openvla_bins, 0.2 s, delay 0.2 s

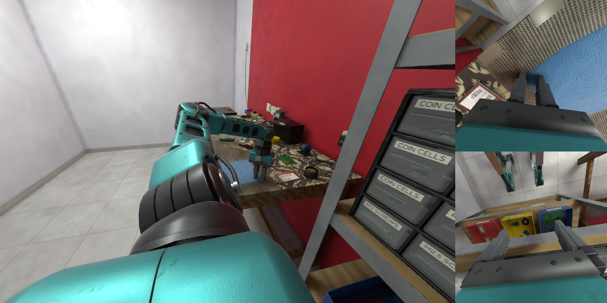R 293 263 126, 0 90 43, -21 -43 88, 94. L 144 113 686, 0 90 44, -85 -23 47, 24. Camera 1164, 0 -90 -43

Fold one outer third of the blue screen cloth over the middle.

128 128 128 128 128 128 255 126 127 130 129 128 127 21
